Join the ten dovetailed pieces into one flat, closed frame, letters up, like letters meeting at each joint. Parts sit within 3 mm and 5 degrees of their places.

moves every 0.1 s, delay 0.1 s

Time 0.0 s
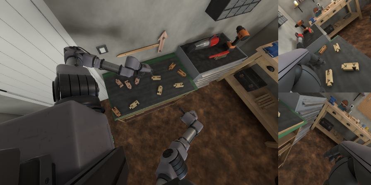C569 R609716277500600500594500535096t515488623i526605624m505606625r484606622l460602603e540628213 L515671352500600500406500465096t515512623i526395624m505394625r484394622l460398603e412604342 E569569

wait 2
Rr501490501l500498501
Rr504458494l505476507
Rr505437467l511447495
Rr503450447l512440467
Rr501479458l507463454
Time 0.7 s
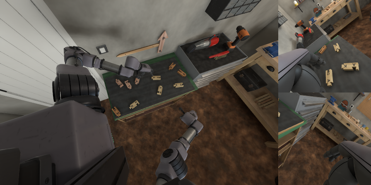C569 R609716277500600500594500535096t515488623i526605624m505606625r489549602l469559605e540628213 L515671352500600500406500465096t515512623i526395624m505394625r484394622l460398603e412604342 E569569

Rr500498478l501491467
Rr500500492l499502485
Rr500500496l500501494
R501500499r500500498
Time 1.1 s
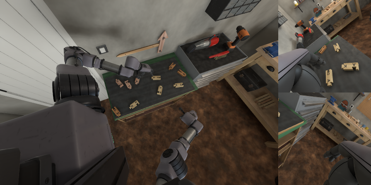C569 R609716277500600500594500535096t515488623i526605624m505606625r489540567l473538562e540628213 L515671352500600500406500465096t515512623i526395624m505394625r484394622l460398603e412604342 E569569

R505500497500500497500
R511501492500500493500l500500499
R517502486500500489500
R523501481501499485500
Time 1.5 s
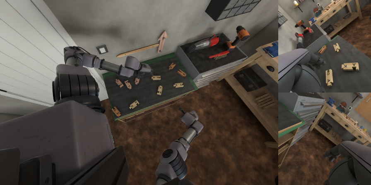C569 R612716275506600500594494535096t515488623i526605624m505606625r489540566l473538560e539630211 L515671352500600500406500465096t515512623i526395624m505394625r484394622l460398603e412604342 E569569

R527499477501498481500
R529497473501496478500
R527495471501492476500
R523493470500488474500
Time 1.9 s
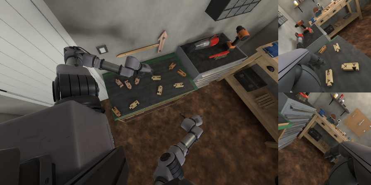C569 R624715266533594502587469539096t515488623i526605624m505606625r489540566l473538559e536636204 L515671352500600500406500465096t515512623i526395624m505394625r484394622l460398603e412604342 E569569

R516492469499485475500
R509489467501482477500
R502487460503478480500
R491488456503473485500
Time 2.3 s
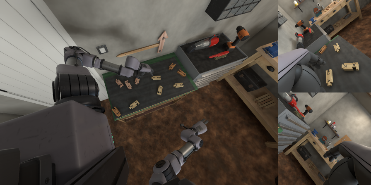C569 R631711253561578514560443556096t515488623i526605624m505606625r489540566l473538559e529644191 L515671352500600500406500465096t515512623i526395624m505394625r484394622l460398603e412604342 E569569

R477494455499470492500
R465501453494469499500
R455509447489468504500
R451511444486471510500
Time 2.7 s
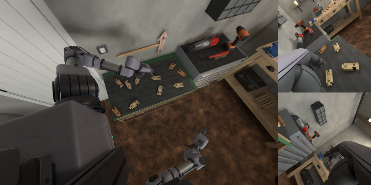C569 R621709235557574537527441576096t515488623i526605624m505606625r489540566l473538559e520650173 L515671352500600500406500465096t515512623i526395624m505394625r484394622l460398603e412604342 E569569

R449510438483474514500
R450507436481479517500
R454504438480484518500
R457502440480488518500
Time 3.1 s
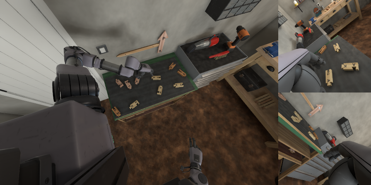C569 R599714210528591532507465594096t515488623i526605624m505606625r489540566l473538559e512651154 L515671352500600500406500465096t515512623i526395624m505394625r484394622l460398603e412604342 E569569

R463499445480491516500
R470497452482493513500
R477495463486496510500
R484496474489498508500
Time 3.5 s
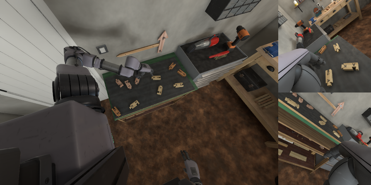C569 R583713187506600508500492600096t515488623i526605624m505606625r489540566l473538559e507648143 L515671352500600500406500465096t515512623i526395624m505394625r484394622l460398603e412604342 E569569

R492497486494499505500
R497499495497499502500
hold
hold
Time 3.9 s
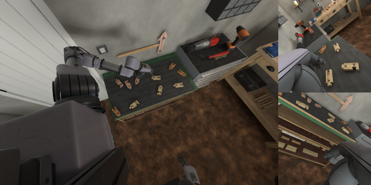C569 R580712181500600500498500600096t515488623i526605624m505606625r489540566l473538559e507648141 L515671352500600500406500465096t515512623i526395624m505394625r484394622l460398603e412604342 E569569

hold
hold
hold
B500500502
B502500507
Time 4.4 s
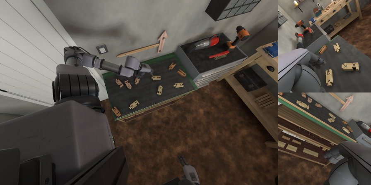C569 R580712182500600500498500600096t515488623i526605624m505606625r489540566l473538559e507648141 L515671352500600500406500465096t515512623i526395624m505394625r484394622l460398603e412604342 E569569

B504500515
B506499525
B507499533
B509499541
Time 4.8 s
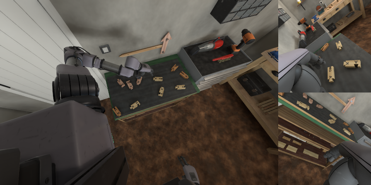C569 R580712182500600500498500600096t515488623i526605624m505606625r489540566l473538559e507648142 L515671352500600500406500465096t515512623i526395624m505394625r484394622l460398603e412604342 E569569

R500500500 B511500549
B513500556
B515499562
B516499567
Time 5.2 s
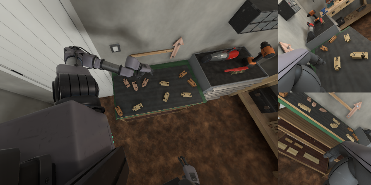C569 R580712182500600500498500600096t515488623i526605624m505606625r489540566l473538559e507648141 L515671352500600500406500465096t515512623i526395624m505394625r484394622l460398603e412604342 E569569

B517499574
B517500578
B518499581
B519499584
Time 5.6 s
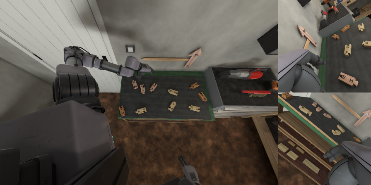C569 R580712182500600500498500600096t515488623i526605624m505606625r489540566l473538559e507648142 L515671352500600500406500465096t515512623i526395624m505394625r484394622l460398603e412604342 E569569

B521499587
B521500588
B521500589
B520500588
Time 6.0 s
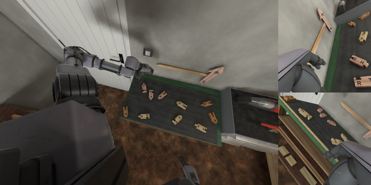C569 R580712182500600500498500600096t515488623i526605624m505606625r489540566l473538559e507648142 L516671352501600500406501465096t515512623i526395624m505394625r484394622l460398603e412604342 E569569

B520499588
B519499583
B518499579
B517500576
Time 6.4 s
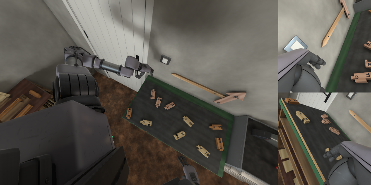C569 R580712182500600499498501600096t515488623i526605624m505606625r489540566l473538559e507648142 L516671352501600500406500465096t515512623i526395624m505394625r484394622l460398603e412604342 E569569

B516500573
B515499566
B514499560
B513499553
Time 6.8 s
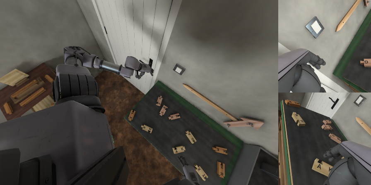C569 R580712182500600499498501600096t515488623i526605624m505606625r489540566l473538559e507648142 L515671352501600500406500465096t515512623i526395624m505394625r484394622l460398603e412604342 E569569

B511500547
B509499540
B507499531
B505499522
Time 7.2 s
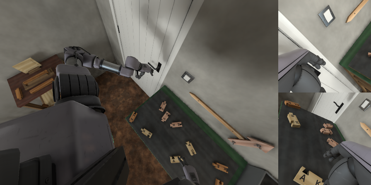C569 R580712182500600500498500600096t515488623i526605624m505606625r489540566l473538559e507648142 L515671352500600500406500465096t515512623i526395624m505394625r484394622l460398603e412604342 E569569

B503500514
hold
hold
hold
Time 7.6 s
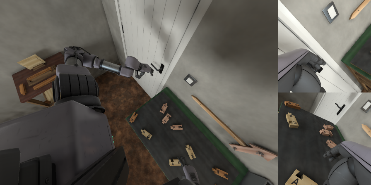C569 R580712182500600500498500600096t515488623i526605624m505606625r489540566l473538559e507648141 L515671352500600500406500465096t515512623i526395624m505394625r484394622l460398603e412604342 E569569

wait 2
E498500
E483499
E455496
E421494
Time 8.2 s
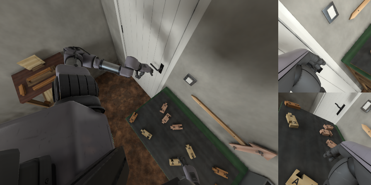C569 R581712184500600500495500600096t515488623i526605624m505606625r489540566l473538559e509648142 L512671352500600500407500462096t515512623i526395624m505394625r484394622l460398603e409604339 E568568

E389491
E365489
E350488
E346488
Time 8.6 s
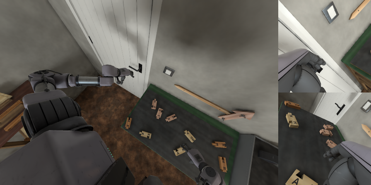C567 R595713223500600500452500588096t515488623i526605624m505606625r489540566l473538559e549649154 L460671345500600500433500426096t515512623i526395624m505394625r484394622l460398603e372605288 E542566

E356489
E377490
E407492
E442495
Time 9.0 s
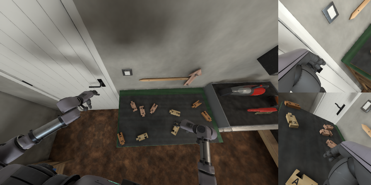C564 R585714276500600500412500547096t515488623i526605624m505606625r489540566l473538559e585649192 L405672302500600500485500401096t515512623i526395624m505394625r484394622l460398603e364606207 E508564

hold
hold
hold
hold
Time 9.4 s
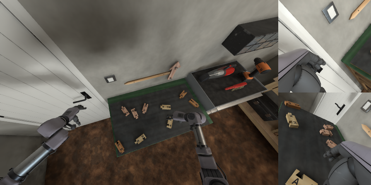C563 R578714288500600500406500533096t515488623i526605624m505606625r489540566l473538559e590650205 L396672287500600500500500400096t515512623i526395624m505394625r484394622l460398603e369606187 E500563

hold
hold
R500509500t500502501i500499501m500498500
R499520500t500505501i500495501m500495500
R498528500t500508501i499492501m500492500
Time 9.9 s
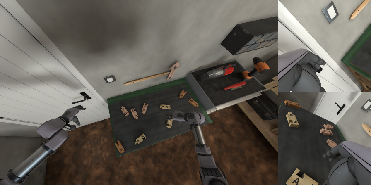C563 R578718288500600500406500533096t515490624i526602625m505604625r489540566l473538559e589650206 L396672287500600500500500400096t515512623i526395624m505394625r484394622l460398603e369606187 E500563

R498531500t500509501i499492500m500490500
R499526500t500510500i500495498m500489500
R499518499t500510500i500497498m500489500
R500508500t500504500i500496499m500495500
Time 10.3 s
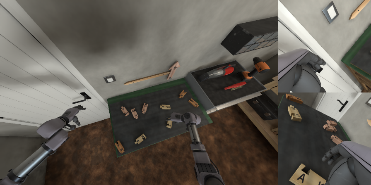C563 R577728288500600500406500533074t515503624i525592625m505591625r489540566l473538559e585651210 L396672287500600500500500400096t515512623i526395624m505394625r484394622l460398603e369606187 E500563

Rt500504500m500496500
Ri500499500m500499500
Rt500507500i500498500m500497500r500500499l500500499
R500502500t500501500i500497500r500501500l500500501
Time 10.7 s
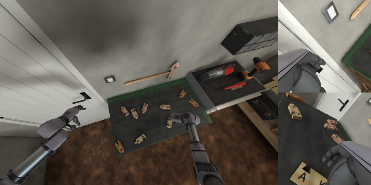C563 R578729288500600500406500533066t515507624i524589625m505587625r489540566l473538559e584651210 L396672287500600500500500400096t515512623i526395624m505394625r484394622l460398603e369606187 E500563

R500509500t500503500i499493500m500495500r500500501l500500501
R500516500t500505500i499491500m500492500r500500501
R500519500t500509500i499490500m500490500
R500518501t500511500i499490500m500495500l500500499
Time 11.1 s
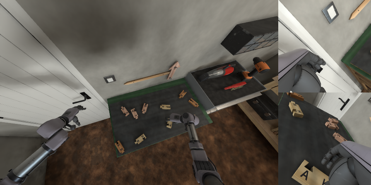C563 R578734288500600500406500533051t515513625i523579625m505579625r489540567l473538560e583652213 L396672287500600500500500400096t515512623i526395624m505394625r484394622l460398603e369606187 E500563

R500515500t500503500i500495500m500495500
R500511500t500503500i500496500m500496500
R500507500i500499500m500499500r500500499
Rt500507499i500497499m500498499r500500498l500500499
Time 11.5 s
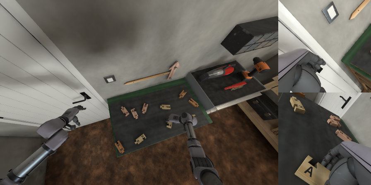C563 R578739288500600500406500533042t515517625i523574626m505574625r489540566l473538559e581652216 L396672287500600500500500400096t515512623i526395624m505394625r484394622l460398603e369606187 E500563

Rt501511498i500495499m500497499r500500497l500500497
Rm500496499r500500497
Rt501511498i499493499m500494499r500500497l500500498
Rr500500497l500500498
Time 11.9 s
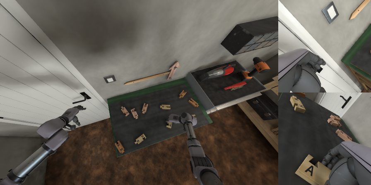C563 R578739288500600500406500533040t515519624i523574625m505574625r489540563l473538556e581652216 L396672287500600500500500400096t515512623i526395624m505394625r484394622l460398603e369606187 E500563

Rr500500497l500500498
R500499500t501511498r500500497l500500498
R500496500
R500493500r500501497l500501498
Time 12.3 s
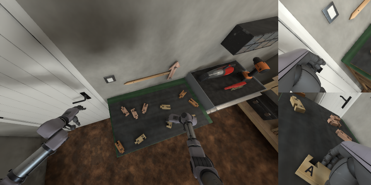C563 R578739288500600500406500533040t515519624i523573625m505574625r489540559l473538554e581652216 L396672287500600500500500400096t515512623i526395624m505394625r484394622l460398603e369606187 E500563

R500487500
R500482500
R500482500r500501499l500501499
R501486500
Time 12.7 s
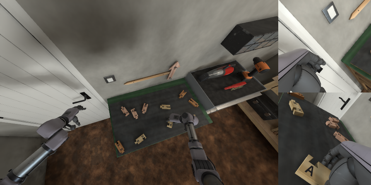C563 R578733288500600500406500533040t515519624i523573625m505574625r488541557l473539552e583652212 L396672287500600500500500400096t515512623i526395624m505394625r484394622l460398603e369606187 E500563

R500492500
Rr500501499l500501499
hold
hold
R499499502500505500500
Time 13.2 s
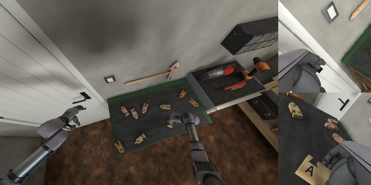C563 R578731288500600500406500533040t515519624i523573625m505574625r488543555l472540551e584652211 L396672287500600500500500400096t515512623i526395624m505394625r484394622l460398603e369606187 E500563

R497497505500511500500
R494496507500518500500
R492495509500523500500
R490495511500528500500
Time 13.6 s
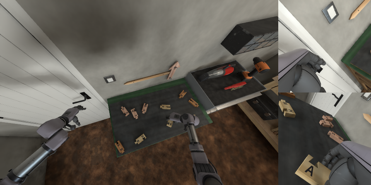C563 R576729290500600500413500550040t515519624i523573625m505574625r488543555l472540551e582652207 L396672287500600500500500400096t515512623i526395624m505394625r484394622l460398603e369606187 E500563

R490496512501530500500
R489498513501530500500
R490500512500530500500
R489503513500531500500
